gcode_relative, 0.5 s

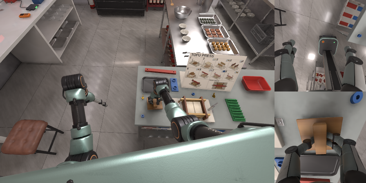R 513 -219 858, 0 0 -100, 13 99 0, 24, tips 0 -21 145, 12 21 146, -12 21 146. L 449 194 1056, 0 0 -100, 0 -100 0, 126, tips 0 75 145, 12 -74 147, -12 -74 147. Base. Camera 123 -12 1688, 52 -9 -85, -17 -99 0

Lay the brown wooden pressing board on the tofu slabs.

T1 G91 G1 X-7.0 Y-19.8 Z92.0 A0.0 B-0.2 C-0.5 S9.5
